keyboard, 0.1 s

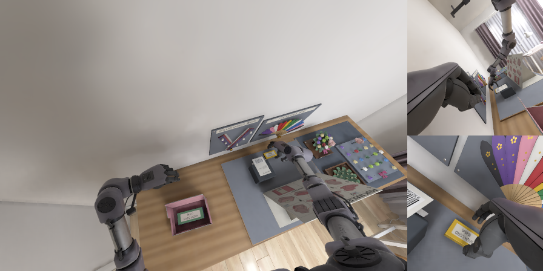R 484 882 363, 0 100 0, -31 0 95, 62, tips 15 8 125, 24 85 126, 5 85 125, -11 40 66, -27 38 59. L -116 589 120, 58 79 20, -72 62 -32, 0, tips 15 -43 122, 21 -52 126, 5 -49 125, -12 -41 60, -27 -39 55. Base. Camera 1722, 0 87 49, 100 0 0

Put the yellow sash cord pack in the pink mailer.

R> f9 x2 middle 0 1 0
